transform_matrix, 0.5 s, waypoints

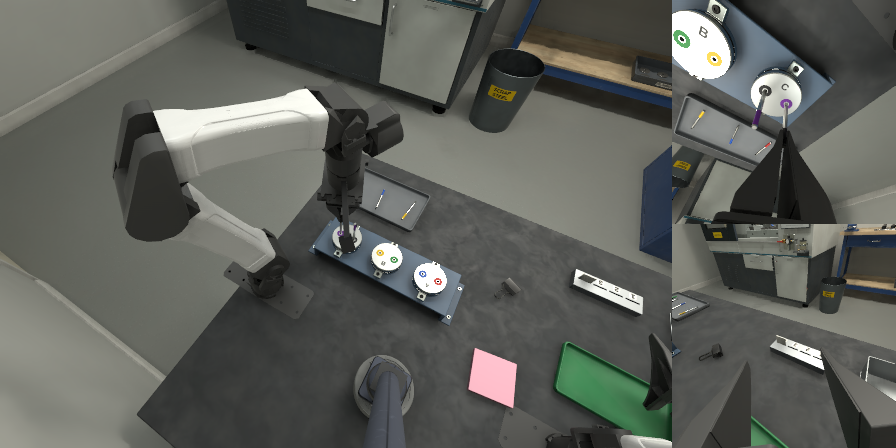R 283 -369 128, 80 53 -27, 58 -81 14, 75. L 220 211 117, 23 11 -97, -42 91 1, 4. Camera -99 36 633, 48 28 -83, 51 -86 0
right matrix: 0.145 0.577 0.804 0.283 0.268 -0.805 0.529 -0.369 0.953 0.138 -0.271 0.128; gripper: 0.075
left matrix: -0.880 -0.416 0.230 0.220 -0.401 0.909 0.112 0.211 -0.256 0.006 -0.967 0.117; gripper: 0.004

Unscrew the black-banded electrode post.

right matrix: 0.145 0.576 0.804 0.283 0.268 -0.806 0.529 -0.369 0.952 0.138 -0.271 0.128
left matrix: -0.265 -0.961 0.074 0.220 -0.927 0.275 0.256 0.211 -0.267 -0.001 -0.964 0.117; gripper: 0.001
